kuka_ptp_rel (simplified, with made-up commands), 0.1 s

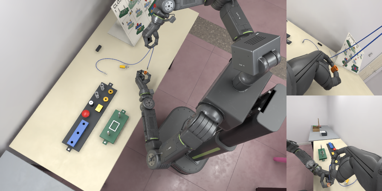R joints 98 36 -89 95 130 -57 2, 459 5 306, -50 28 -82, 49 87 0, 0, tips 16 34 91, 20 43 92, 5 38 53, -9 36 47, -18 35 42. L joints 6 36 -44 108 107 3 10, 456 21 74, 17 -98 -8, -98 -17 0, 5, tips 15 -27 90, 15 -50 91, 6 -38 53, -9 -36 47, -18 -35 43. Torso joints 723. Base. Camera 184 562 1292, 15 -32 -94, -79 -60 8

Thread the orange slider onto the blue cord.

L: PTP_REL {A1 1.13, A2 -0.41, A3 -1.58, A4 -0.46, A5 0.83, A6 1.11, A7 -0.68}
L: GRIP(0.0)
